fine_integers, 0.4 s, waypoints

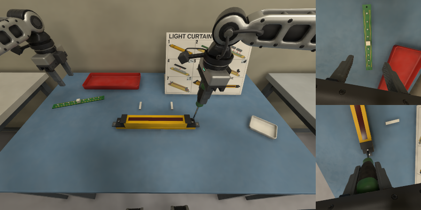R 407 -167 178, 0 0 -100, 100 -4 0, 29. L 571 379 152, 0 0 -100, 100 -5 0, 63. Base. Head -2 49. Camera 118 -3 470, 66 -3 -75, -4 -100 0
40677,-16738,17765,-22638,-21769,16,2884,57129,37912,15175,22702,21690,31,6332,0,0,0,-418,8497

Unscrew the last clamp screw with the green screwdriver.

40693,-16750,17044,-22459,-21953,19,1924,57125,37913,15198,22702,21691,32,6332,-6,4,1,-423,8495
